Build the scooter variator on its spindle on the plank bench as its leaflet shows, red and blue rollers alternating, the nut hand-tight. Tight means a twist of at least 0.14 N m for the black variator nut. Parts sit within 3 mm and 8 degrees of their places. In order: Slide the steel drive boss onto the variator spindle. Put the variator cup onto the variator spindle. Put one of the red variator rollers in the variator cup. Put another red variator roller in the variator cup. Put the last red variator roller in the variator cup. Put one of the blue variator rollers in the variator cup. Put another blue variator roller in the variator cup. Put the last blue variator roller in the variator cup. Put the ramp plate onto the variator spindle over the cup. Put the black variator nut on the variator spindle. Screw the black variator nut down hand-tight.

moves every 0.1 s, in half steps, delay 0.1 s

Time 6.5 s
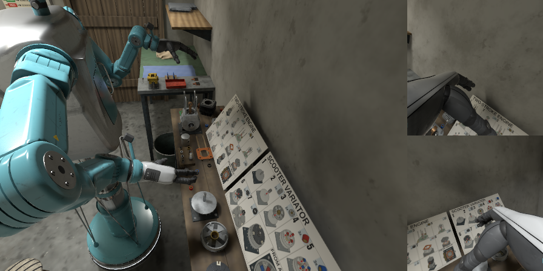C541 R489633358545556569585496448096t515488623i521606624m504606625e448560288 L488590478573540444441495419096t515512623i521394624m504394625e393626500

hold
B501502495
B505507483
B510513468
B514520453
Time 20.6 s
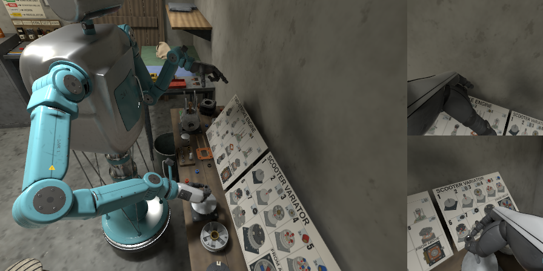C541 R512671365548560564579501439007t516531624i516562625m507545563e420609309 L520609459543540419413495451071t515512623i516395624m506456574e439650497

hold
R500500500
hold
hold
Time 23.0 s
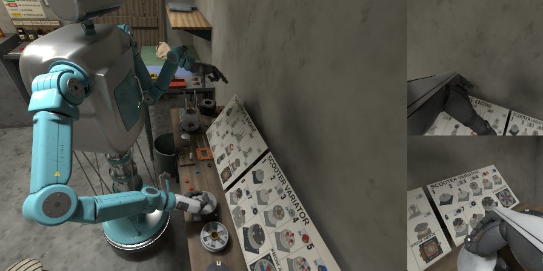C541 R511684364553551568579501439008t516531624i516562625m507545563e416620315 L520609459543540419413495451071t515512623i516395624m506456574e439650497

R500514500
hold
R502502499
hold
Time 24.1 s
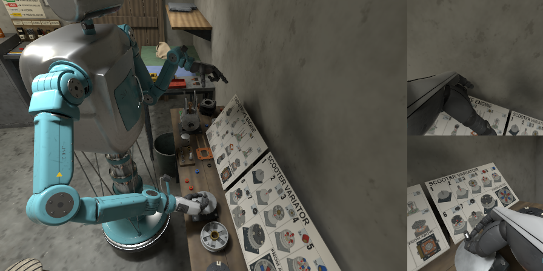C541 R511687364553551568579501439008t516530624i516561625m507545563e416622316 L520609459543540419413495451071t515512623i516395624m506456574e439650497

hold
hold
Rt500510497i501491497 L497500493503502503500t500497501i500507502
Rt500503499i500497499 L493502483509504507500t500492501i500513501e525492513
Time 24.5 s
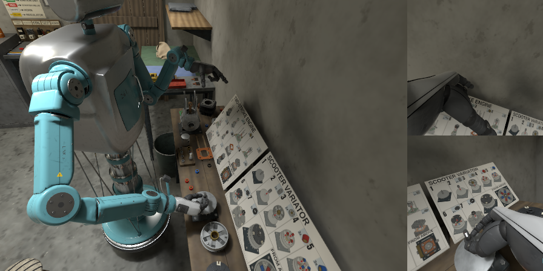C541 R511687364553551568579500439008t516530625i516561625m507545563e416622317 L520609459543540419413494451071t515512623i516395624m506456574e439650497

Rt500499500i500501500 L489512468517506510500t500489501i500516501e539486531
R500502500t500499500i500501500 L485526454521510515500t500489501i500512500e546480544
Rt500498500i500502500 L482546440522512517500t500488500i500511500e541478546
Rt500498500i500502500 L480562430520514516500t500488500i500513500e530478542
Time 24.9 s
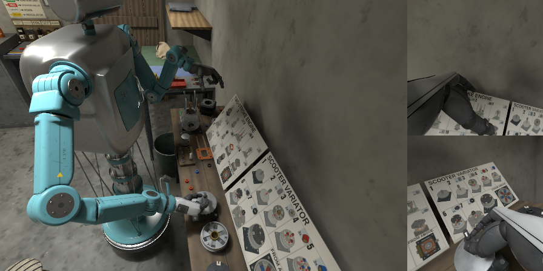C541 R511687364553551568579501439011t516528625i516563625m507545563e416623316 L516614449533555424411493456049t515499625i516413625m506456574e447646505

R499494498t500495500i500506500m500500502 L481574428516514513500t500489500i500512500e512490523
R498488494t500492500i500509500m500499505 L481578428513514510500t500489500i500512500e506494515
R493478488t499494500m500500506 L482580430510516509500t500490500i500507500e497500503
R490470480m500500506 L482582432508516508500t500490500i500505500e485508491
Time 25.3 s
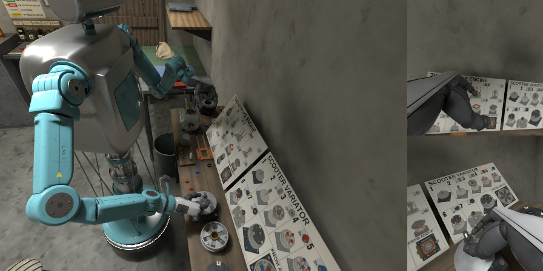C541 R510686363553551568579501439019t516522625i516570625m507544566e416620315 L513629436523565427408490463030t515487625i516427625m506456574e449645508

R487470464499504503500m500500506 L483586433507516506500t500491500i500504500e481512486
R487478447495506504500 L481586434506516504500t500499499i500504499e495504498
R490492428493508505500m500499503 L483588438503516503500t501489497i501516496m500500498e498502501
R495508415492508508500 L485590439503516501500t500497500i500501500m500500501e491504493
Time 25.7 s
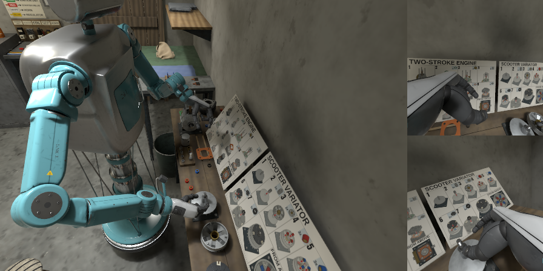C541 R508681352554554565576501435023t515520625i516573625m507544573e413613310 L508649421511569429404488474017t515478624i516434624m506456574e447646506

R502522410489506509500 L484590442503518501500t500491499i500506499m500500499e485508485
R511528411487502510500 L482590442500518500500t501482496i502513496m500500497e486508482
R524532423486498512500 L484594446499520498500t499501500i499498500m500500501
R534534436484494513500 L484596452498524496500i499491502m500500502
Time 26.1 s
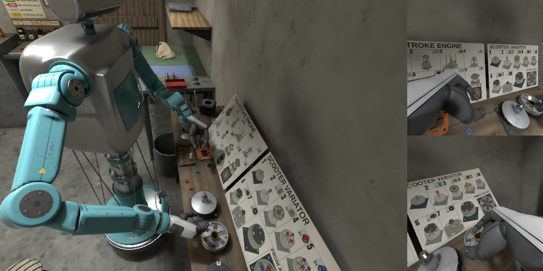C541 R509685336552562559575500434023t515520625i516573625m507543574e414611309 L505666410502570429402488485000t516465622i517445622m506456572e445648503

R534528458485494511500 L486596460497528493500t499511503m500500502
R527520476490496508500 L485592469496530491500
R512510488493498505500 L488582486495530489500
L489566500495530487500
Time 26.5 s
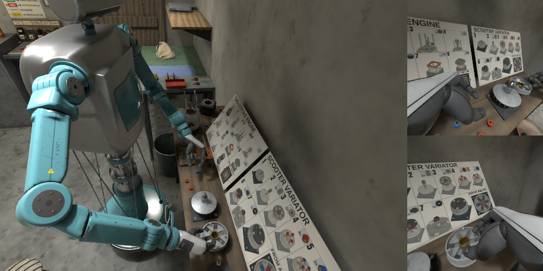C541 R515691328545570555578501437023t515520625i516573625m507543574e419613311 L501688402490569428400494508015t515475624i516432625m506456574e445647502

L494546511495524489500
R501500502 L496528512497516493500
L499512509
hold
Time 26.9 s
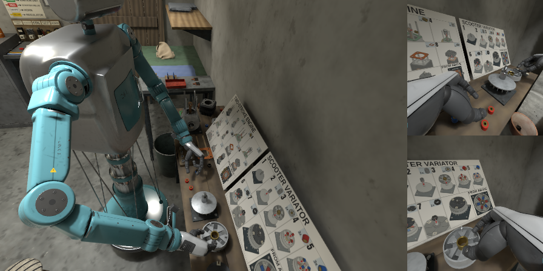C541 R515691328545571555577500437023t515520625i516573625m507543574e419613311 L499695404485568428402500520015t515475625i516432625m506456574e448646505

hold
hold
hold
R505506502 L501508491
R510512504 L499516481
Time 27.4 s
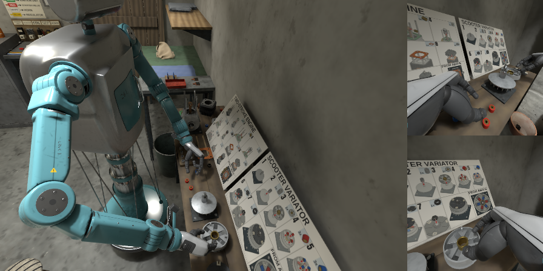C541 R515691328545571555577500437023t515520625i516573625m507543574e420613311 L500695404485568428402500520015t515475625i516432625m506456574e448646505

R516518508 L498526468498502501500
R520522511 L497534462
R518524512 L497534462
R514520512 L497530467
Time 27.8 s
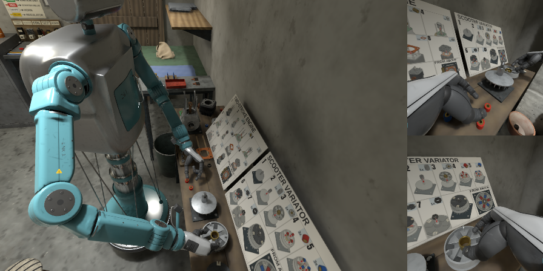C541 R519695330545571555578500437023t515520625i516573625m507543574e423618315 L499700397484567428402500521015t515475625i516432625m506456574e448646496

R510518513 L497524473
R512516512 L496518480
R509514511 L497512488
R507510506 L499508492
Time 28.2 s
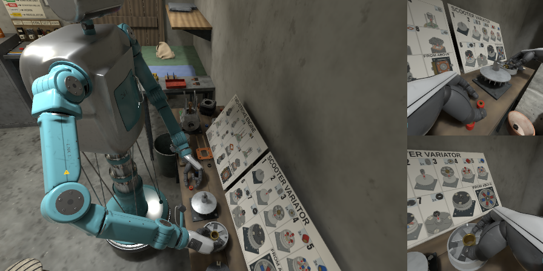C541 R521699333545571555578500437023t515520625i516573625m507543574e425622318 L498705392484568428402500521015t515475625i516432625m506456574e447646489

hold
L499502498
hold
R501500502502498499500
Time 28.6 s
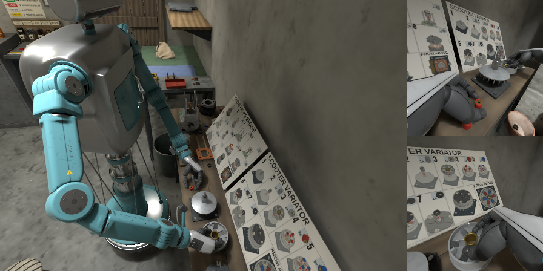C541 R522700333545571555577500437023t515520625i516573625m507543574e425622318 L498706391484568428402500521015t515475625i516432625m506456574e447646488

hold
R498502501500500500500
Ri499500500
hold
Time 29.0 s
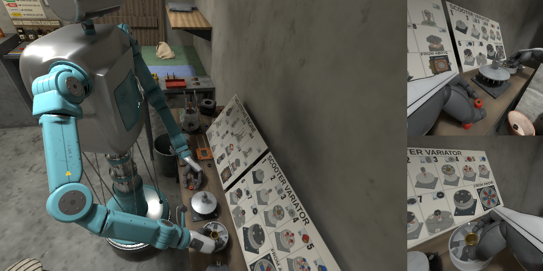C541 R522700333545570555578500437023t515520625i516573625m507543574e424623319 L498706391484568428402500521015t515475625i516432625m506456574e447646488

R500500500i499501500
Rt500506500i500495500 Lt500494500i500504500
hold
Rt500506500i500494500 Lt500494500i500505500
Rt500505500i500494500 Lt500495500i500505500
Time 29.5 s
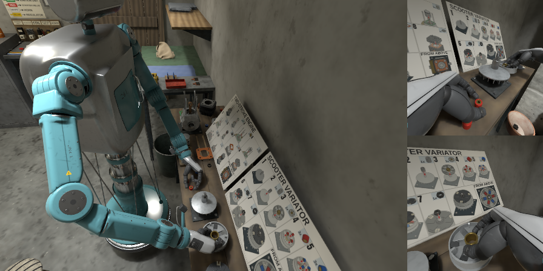C541 R522700333545570555578500437016t515525625i515569626m507543574e424623319 L498706391484568428402500521008t515469625i516435625m506457574e447646488

Rt500501500i500499500 Lt500495500i500505500
Rt500506498i501494498 Lt500495500i500505500
Rt501512497i502489497m500500497 Lt500497499i500504499
Rt501515496i502485496 Lt500491497i501509497m500500498
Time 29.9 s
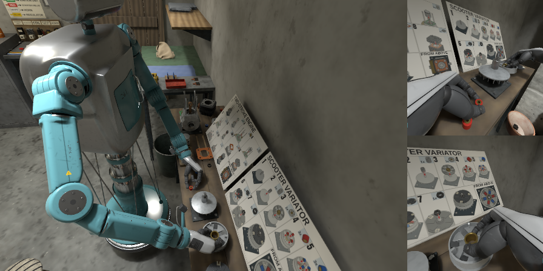C541 R522700333545570555578500437014t515526624i515568625m507543572e424623319 L498706391484568428402500521005t515467625i515438626m506457574e447646488

Rm500500497 Lt501486495i502514495m500500497
Rt501515496m500500497 Lm500500497
Rm500500497 Lt501484495i502514495m500500497
Rm500500497 Lm500500497
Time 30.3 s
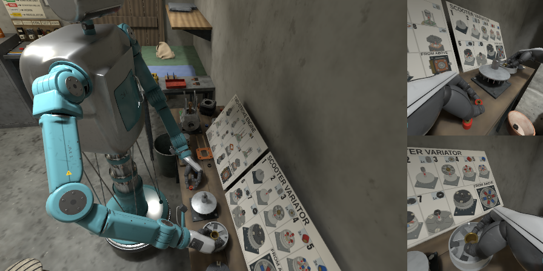C541 R522700333545570555578500437014t515527624i515567625m507543569e424623319 L498706391484568428402500521003t515466624i515439625m506456571e447646488

Rm500500497 Lm500500497
Lt502485495m500500497
Rm500500497
R500498500 Lm500500497
R498492501
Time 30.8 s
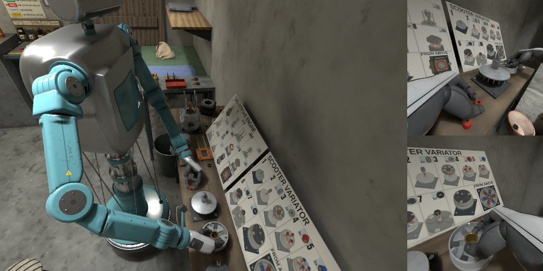C541 R521699333544570555578500437013t515527624i515567625m507543565e424623319 L498706391484568428402500521003t515466624i515439625m507456566e447646488

R493482499499502498500m500501498
R476466495499508492500 Lm500500497
R454452493499516487500 L500500500
R433442495500522485500
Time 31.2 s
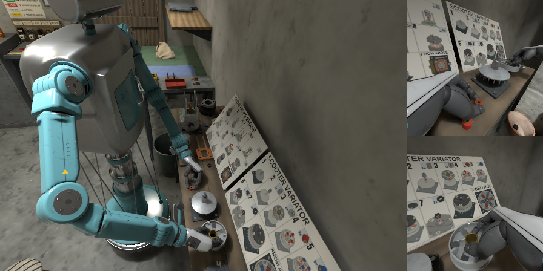C541 R517693332551569552574496433014t514527624i515567625m507544563e421616313 L498706391484568428402500521003t515466624i515439625m507456563e447646488

R426436498499526481500
R428432510498530479500
R436430522500532478500
R444428536503532481500
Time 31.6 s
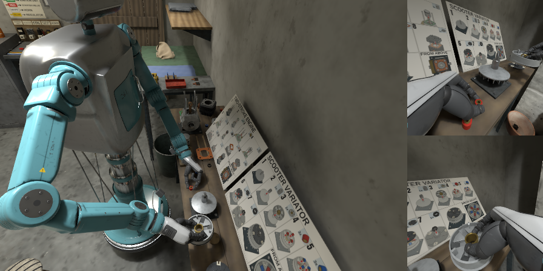C541 R501678334572560536554486417014t514527624i515567625m507544563e411607307 L498706391484568428402500521003t515466624i515439625m507456563e447646488

R453426548504532483500
R469428565506532489500
R486436580507532495500
R508456588508528503500
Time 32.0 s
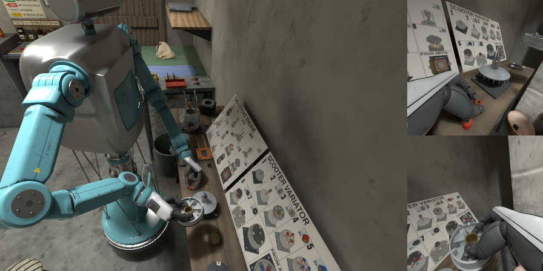C541 R495664347581555520533487406014t514527624i515567625m507544563e410610308 L498706391484568428402500521003t515466624i515439625m507456563e447646488

R528476588509524511500
R545498577509520516500
R548516562508514518500t503514496m500501499
R544524542507508517500
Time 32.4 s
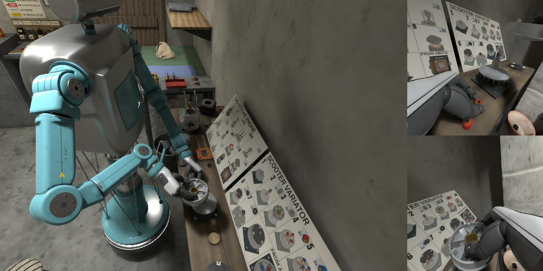C541 R503664360577562514522494403014t514527624i515567625m507544563e420627320 L498706391484568428402500521003t515466624i515439625m507456563e447646488

R536526528505504513500
R531526517503502512500
R528524514503502512500
R522518510503502507500e510518524
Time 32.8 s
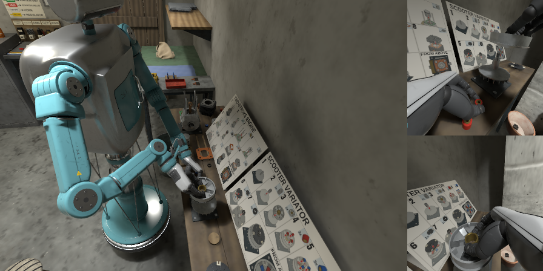C541 R509670365571569514520499402014t515527624i515567625m507545562e426632327 L498706391484568428402500521003t515466624i515439625m507456563e447646488

R512512508502500506500e500518520
R504506505
hold
hold
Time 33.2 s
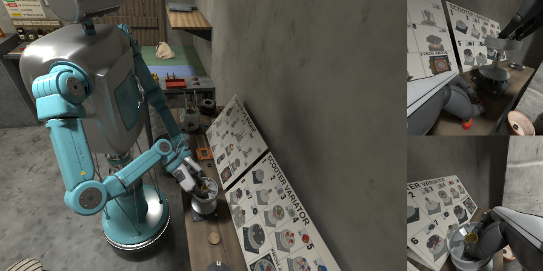C541 R511672366569571514519501402014t515527624i515567625m507545562e426634330 L498706391484568428402500521003t515466624i515439625m507456563e447646488

hold
hold
R500502500497502499500
R500508500497504497500e492514516
R500518500e485522521
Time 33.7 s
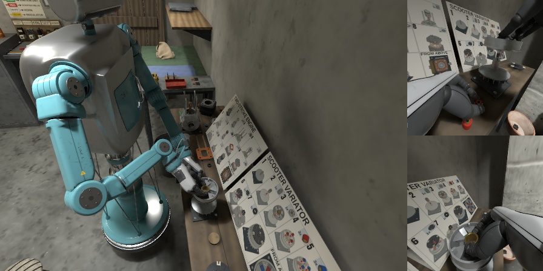C541 R511673366570570512518499402014t515527624i515567625m507545562e426635331 L498706391484568428402500521003t515466624i515439625m507456563e447646488

R500526500497502499500e486518519
R500528500
R500526500
R498520501
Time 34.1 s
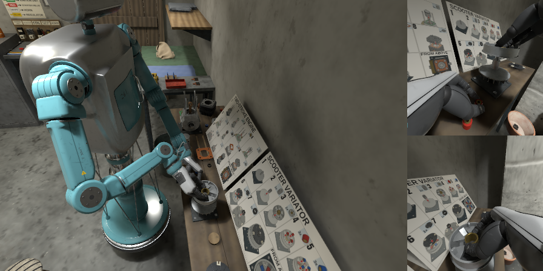C541 R512679366571570511517498402014t515527624i515567625m507545562e424638334 L498706391484568428402500521003t515466624i515439625m507456563e447646488

R498514501
R500508500
hold
R500500500
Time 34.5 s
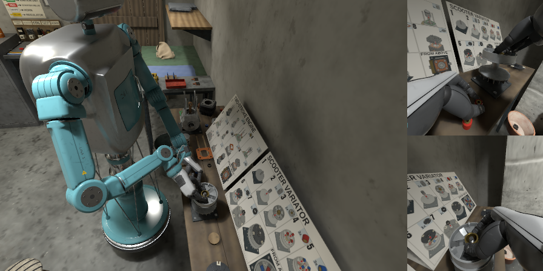C541 R511681366571570511517498402014t516527624i515567625m507545562e423639335 L498706391484568428402500521003t515466624i515439625m507456563e447646488

hold
hold
R499506498
R499514498
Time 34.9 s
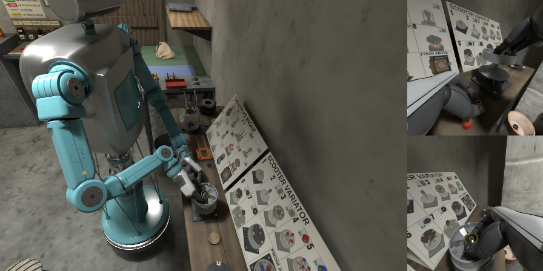C541 R511681366571570511517498402014t516527624i515567625m507545562e423639335 L498706391484568428402500521003t515466624i515439625m507456563e447646488

R500520500
R500522500
R498520501
R499514498
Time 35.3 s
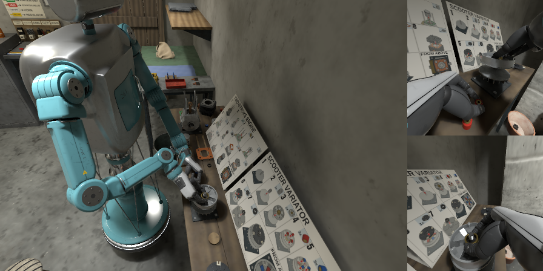C541 R511686366571570511517498402015t516527624i515567625m507545562e423640336 L498706391484568428402500521003t515466624i515439625m507456563e447646488

R500508500
R500504500
R500502500
hold
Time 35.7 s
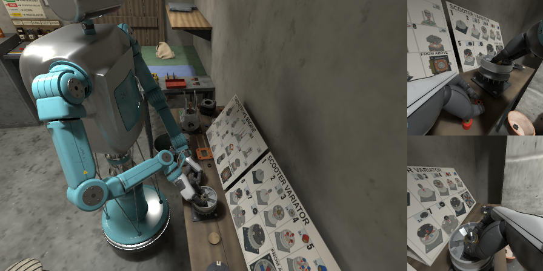C541 R511687366571570511517498402015t516527624i515567625m507545562e423640337 L498706391484568428402500521003t515466624i515439625m507456563e447646488

hold
hold
R500500500t500509498i501491498 L500490500499500498500
Rt500501500i500498500 L499478503500500496500
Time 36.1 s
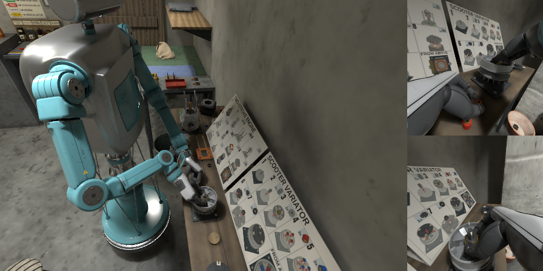C541 R511687366571570511517498402015t516527624i515567625m507545562e423640337 L498705391485568428402500521003t515466624i515439625m507456563e447646488

Rt500499500i500501500 L498458505504502490500
Rt500499500i500502500 L497440508509506481500
R500502500t500498500i500502500 L495426519513508473500t500485495i502515495m500499500
R500500500t500498500i500502500 L493422531513510469500e497504555
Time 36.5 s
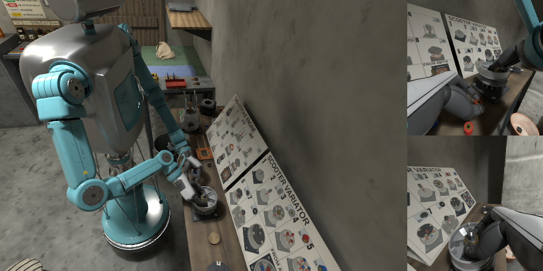C541 R511687366571570511517498402018t515525624i515569625m507545562e423640337 L498696393490572431403509524003t515466624i515439625m507456563e444648495

R498494501t500497500i500503500 L494428542514510466500e502498562
R497486499m500500501 L495438550513512464500
R495472498502500499500m500499505 L494446559513514464500
R491462499m500499506 L494454568514514466500
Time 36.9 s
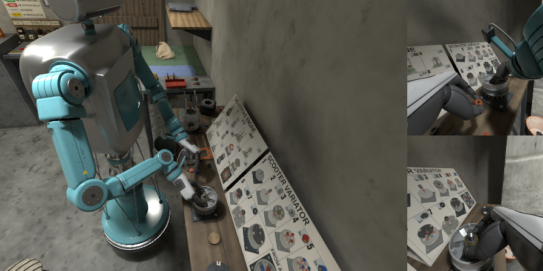C541 R511684366571570511517498402022t515522624i515572625m507545564e422640336 L497681404506580440412532534003t514466624i515439625m507455563e444647509

R495452498507496497500m500500506 L495462571511512465500
R501450497515494494500m499500506e494476466 L498468572511514465500
R507450501522490491500m499500505 L498474572511514465500
R509452507529488486500m500500502 L499480570511514465500
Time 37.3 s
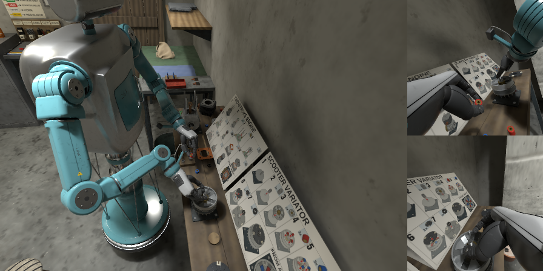C541 R511674366573565521521507403022t515522624i515573626m506544571e421635329 L497673420521582447426549546003t514466624i515439625m507455563e442643525

R509460516531486485500m500500502 L499484565510514466500
R508466525531484487500m500500502e463502494 L500486558510514466500t502486495
R506476530528484488500e438538532 L501492545507512471500
R506480534524486486500e465520515 L503496533505510476500
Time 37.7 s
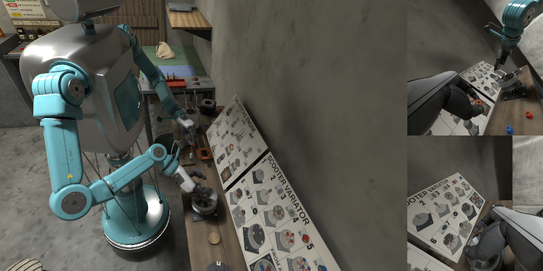C541 R513667371575553539532523408022t515522624i515573626m506544573e413636329 L497671431534579449442560555004t514466624i515439625m507455563e438639536

R502486530522488486500m500500501e521462461 L504496526505508481500
R500492532523486488500e534450451 L507496521505506485500
R500498541528482488500 L506498515502504490500
R495500556530480488500
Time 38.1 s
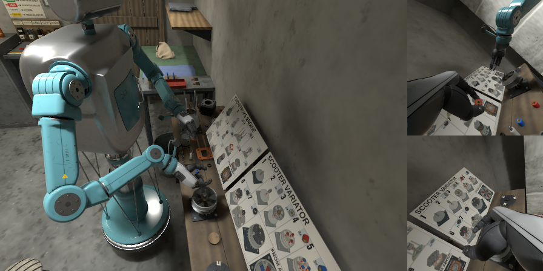C541 R513664379574538555543535417022t515522624i515573626m506544574e416631323 L499670436541576450453565560004t514466624i515439625m507455563e435638539

R496500562530480488500 L499500503499500498500
R495506565530478488500 L500500500
R495510567527476487500
R492514568527476487500
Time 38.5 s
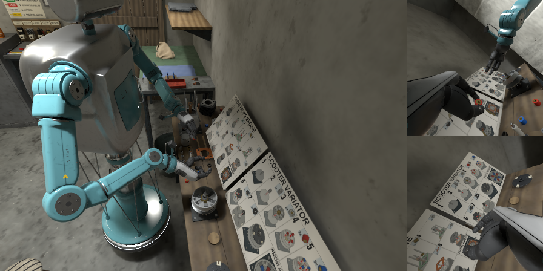C541 R512664394566516574560547436022t515522624i515573626m506544574e414635327 L499670437542575450455566560004t514466624i515439625m507455563e435638539

R492516568527476487500
R491518567528476488500
R490520565526476489500
R488522564526474489500
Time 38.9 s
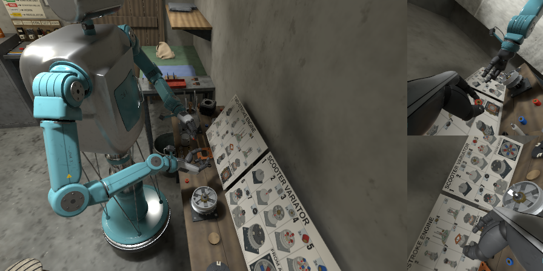C541 R510666407554497584573552454022t515522624i515573626m506544574e410642337 L499670437542575450455566560004t514466624i515439625m507455563e435638539

R486524560524474490500
R486524556525472492500
R486522549525472492500 Lt503486496
R485522543526472494500
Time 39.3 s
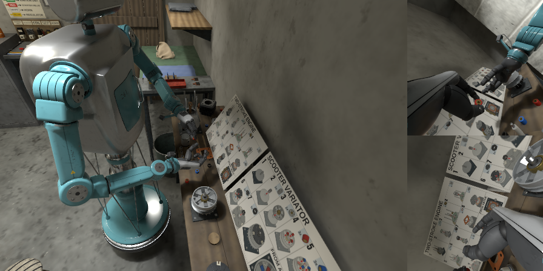C541 R506670420537478590583552479022t515522624i515573626m506544574e406650353 L499670437542575450455566560004t514466624i515439625m507455563e435638539

R484520535524472494500
R482518525522474495500
R479516517519478494500
R480514508514484496500
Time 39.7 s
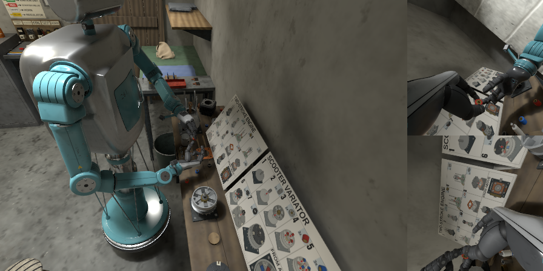C541 R502674426518462591586551504022t515522624i515573626m506544574e410652361 L499670437542575450454566560004t515466624i515439625m507455563e435638539

R484510502508490499500
R491504499
hold
hold
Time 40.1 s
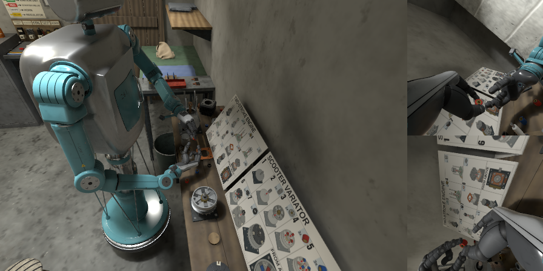C541 R499675427512457589586549512022t515522624i515573626m506544574e411653362 L499670437542575450455566560004t515466624i515439625m507455563e435638539

hold
hold
R500498506t500503500i501496500
R501496513i501496499
R502492521t500508499i501491499m500500498
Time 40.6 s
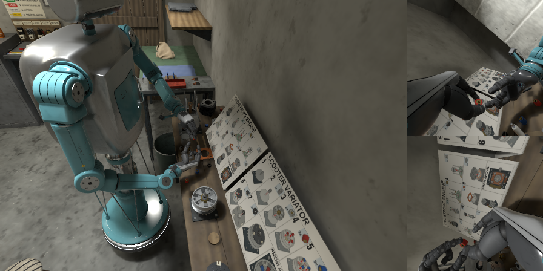C541 R499675428512457589586549512019t515523624i515570625m506544574e411653363 L499670437542575450455566560004t515466624i515439625m507455563e435638539

R501488523498502501500t499500500i500499500m500499500e502500499
R501488523t500505499i500495499m500500499
R501492517t500498500i499502500m500500501
R502494514
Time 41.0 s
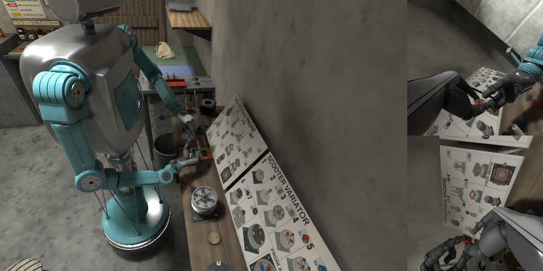C541 R499673433513458590586549511012t515527624i516566625m506543573e411653363 L499670437542575450455566560004t515466624i515439625m507455563e434638539

R502496510t500498501
hold
hold
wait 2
Rt500506500i500497501
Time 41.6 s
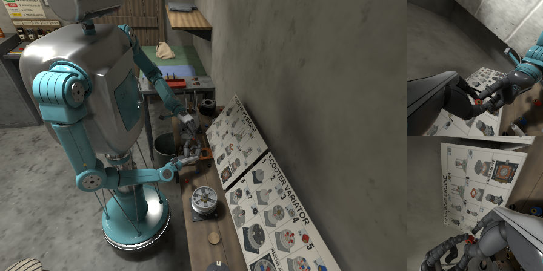C541 R499672434513458590586549511015t515525625i515568625m506544574e411653363 L499670437542575450455566560004t515466624i515439625m507455563e434638539

hold
Rt500506500i500496500
Rt500505500i500493500
Rt500505500
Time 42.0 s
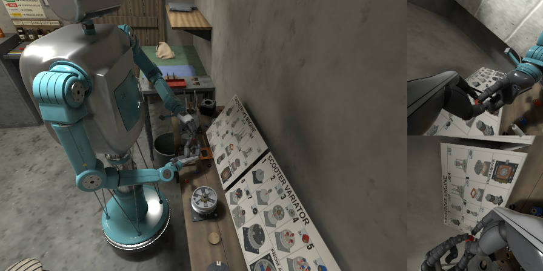C541 R499672434513458590586550511006t515533625i515563626m506543574e411653363 L499670437542575450455566560004t515466624i515439625m507455563e434638539

Rt500505500i501494500 Lt501485495
Rt500501500i501493500
Rt500502499i501497499
Rt500506498i501493498m500500499
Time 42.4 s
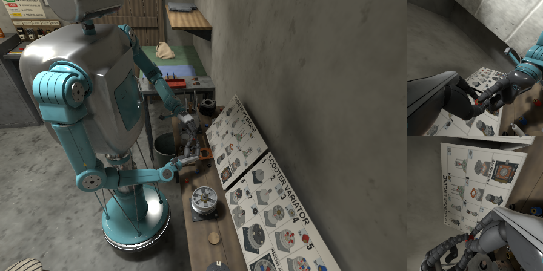C541 R499672434513458590586550511003t515533625i516559626m506544574e411653363 L499670437542575450455566560004t515466624i515439625m507455563e434638539

Rt501511496i502491496m500500497
Rt501512496i501489496
Rt501512496m500500497
R500500500m500500497
